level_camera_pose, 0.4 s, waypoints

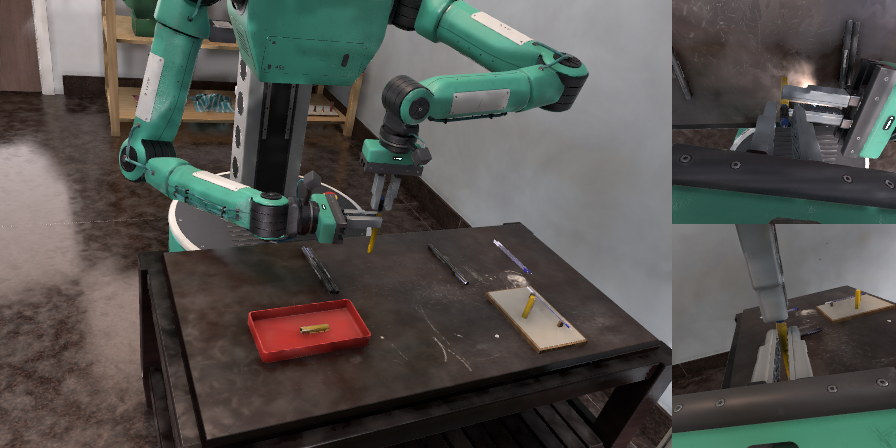R 165 529 932, 98 0 22, 22 1 -98, 9. L 172 490 935, -1 100 1, -98 -1 -18, 16. Base. Camera 641, 8 51 86, 99 -17 0
R541632483598500522522501402009 L543623484499600501402499482016 B500500500

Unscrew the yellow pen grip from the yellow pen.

R541632483598500522522501402000 L543623484499600501402499482000
